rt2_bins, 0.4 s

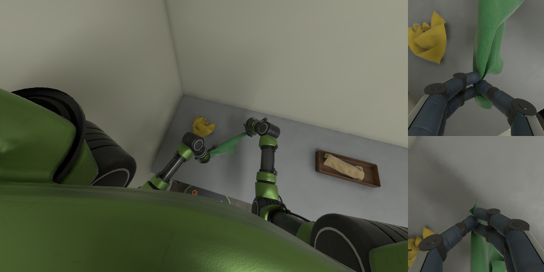R 559 -119 976, 20 0 -98, -63 -76 -13, 0, tips 0 -7 146, 12 6 148, -12 2 146. L 343 93 976, 38 1 -93, -68 -68 -28, 0, tips 0 9 145, 12 -4 147, -12 -4 146. Base. Head 18 66. Camera 89 18 1804, 39 13 -91, 30 -95 0

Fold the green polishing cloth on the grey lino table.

0 112 111 111 129 133 126 255 128 128 128 128 128 128 128 128 128 112 111 111 127 135 128 255 128 128 128 128 128 128 128 128 128 128 128 128 128 128
